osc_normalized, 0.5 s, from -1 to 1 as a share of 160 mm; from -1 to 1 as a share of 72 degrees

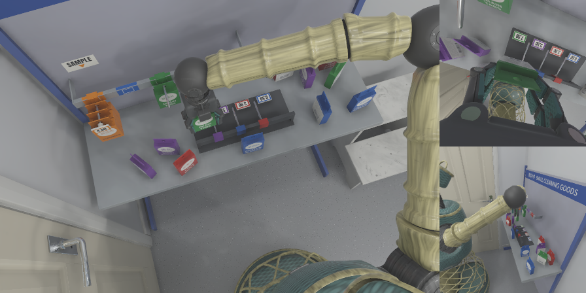R 671 52 208, 0 -1 -100, -10 -99 1, 69. Camera 257 143 1115, 33 -10 -94, -43 -90 -5

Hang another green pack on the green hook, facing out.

[0.162, 0.447, -0.006, -0.001, 0.001, -0.027, -0.19]
